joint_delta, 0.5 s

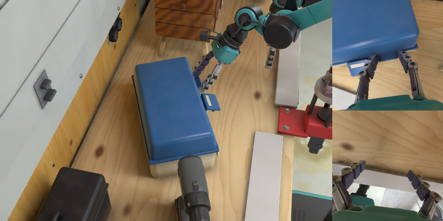R joints 0 32 150 0 90 0, 485 -179 62, 0 0 -100, 0 -100 0, 116. L joints -19 43 134 -23 68 48, 698 49 117, 47 22 -86, 42 -91 0, 59. Torso joints 458. Camera 577 949 1004, 17 -64 -75, -97 -24 -2

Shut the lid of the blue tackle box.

L503509509507503496490
